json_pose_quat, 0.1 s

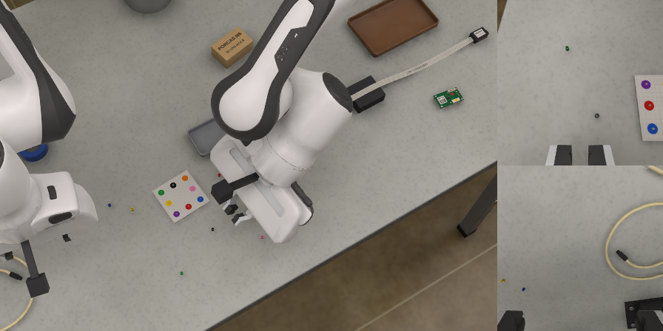R 413 -445 154, 4 2 -100, -29 -96 -3, 80. L 515 -149 63, 1 -68 -74, -100 1 -3, 12. Camera 913 -440 1248, -35 27 -90, 59 81 2
{"right": {"position": [0.413, -0.445, 0.154], "rotation": [0.012, -0.989, 0.148, -0.017], "gripper": 0.080}, "left": {"position": [0.515, -0.149, 0.063], "rotation": [0.249, 0.651, -0.667, 0.263], "gripper": 0.012}}

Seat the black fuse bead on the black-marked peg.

{"left": {"position": [0.504, -0.165, 0.051], "rotation": [0.267, 0.663, -0.640, 0.284]}}
